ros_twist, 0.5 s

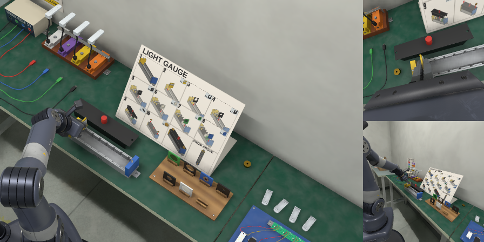R 335 284 87, 60 25 -77, 39 -92 0, 5. Base. Camera -32 -671 1536, 38 45 -81, 84 -54 9

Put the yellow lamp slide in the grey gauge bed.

twist: {linear: {x: -0.002, y: -0.001, z: -0.005}, angular: {x: -0.01, y: 0.02, z: -0.02}}
gripper: {position: 0.001}
cmd_vel: {linear: {x: 0.000, y: 0.000}, angular: {z: 0.000}}
